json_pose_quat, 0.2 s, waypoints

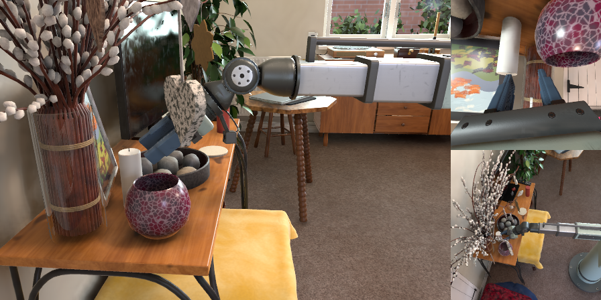R 929 154 137, 77 23 -60, -43 88 -22, 43. Camera 723 825 377, 9 -94 -34, -100 -9 -1
{"arm": {"position": [0.929, 0.154, 0.137], "rotation": [0.449, -0.248, 0.858, 0.002], "gripper": 0.043}}

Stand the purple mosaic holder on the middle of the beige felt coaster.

{"arm": {"position": [0.926, 0.178, 0.133], "rotation": [0.440, -0.376, 0.816, -0.013], "gripper": 0.033}}
